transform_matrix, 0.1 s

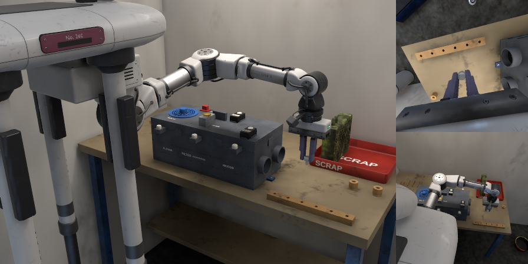R 627 -375 134, 0 0 -100, -8 100 0, 16. Base. Camera -447 -881 670, 70 61 -37, 65 -76 -2
matrix: -0.997 -0.077 0.001 0.627 -0.077 0.997 0.000 -0.375 -0.001 0.000 -1.000 0.134; gripper: 0.016
base: 0.000 0.000 0.000

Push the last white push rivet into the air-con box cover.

matrix: -0.997 -0.078 -0.002 0.639 -0.078 0.997 0.004 -0.326 0.002 0.004 -1.000 0.157; gripper: 0.000
